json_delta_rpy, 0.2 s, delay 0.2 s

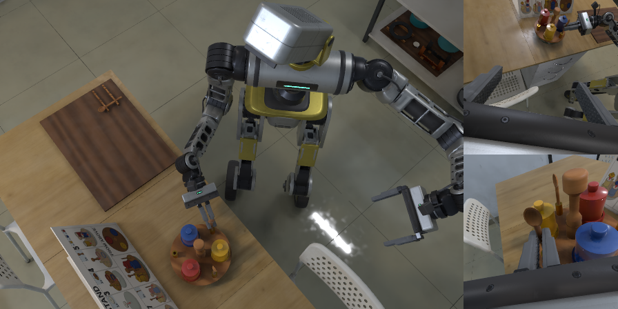R 448 -212 121, 82 47 -34, 49 -87 0, 7. L 467 248 380, 16 -75 -65, -97 -24 4, 110. Base. Camera 864 -127 1511, -43 -3 -90, -10 99 2

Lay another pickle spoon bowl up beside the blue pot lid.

{"right": {"position": {"x": -0.1, "y": 0.1, "z": -13.2}, "grip": 0.00}}
